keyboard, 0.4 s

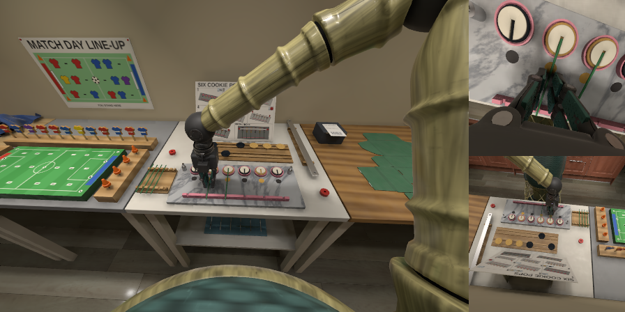R -95 461 390, 0 100 1, 100 0 -4, 15. Camera 503, 0 66 76, 100 0 0

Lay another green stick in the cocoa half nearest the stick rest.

> a3 r16
